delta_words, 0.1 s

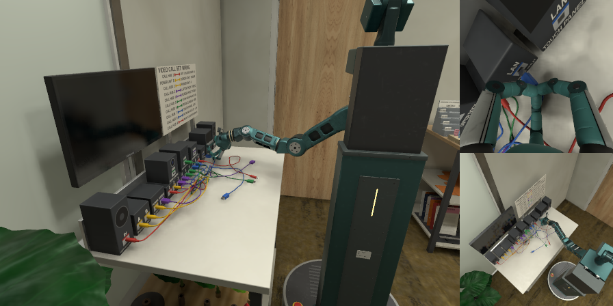R -105 505 1304, -57 80 22, 81 58 -1, 0, tips 0 -6 135, 8 5 138, -9 5 138. Base. Camera 535, 0 35 94, 100 1 0

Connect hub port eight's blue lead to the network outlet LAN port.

R left 2 down 2 tipaway 0 open 6t500512490i478487479m521488480 B500500500
